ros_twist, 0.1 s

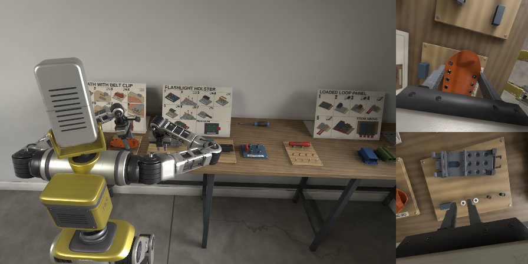R 422 -196 48, 26 0 -96, 2 -100 0, 25. L 469 -6 41, 1 -16 -99, -100 -2 0, 76. Base. Camera -570 -392 916, 80 0 -60, 3 -100 4

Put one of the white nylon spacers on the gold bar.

right_twist: {linear: {x: -0.001, y: -0.004, z: -0.042}, angular: {x: 0.00, y: 0.00, z: 0.00}}
right_gripper: {position: 0.025}
left_twist: {linear: {x: 0.004, y: 0.006, z: -0.032}, angular: {x: 0.00, y: 0.00, z: 0.00}}
left_gripper: {position: 0.066}
cmd_vel: {linear: {x: 0.000, y: 0.000}, angular: {z: 0.00}}
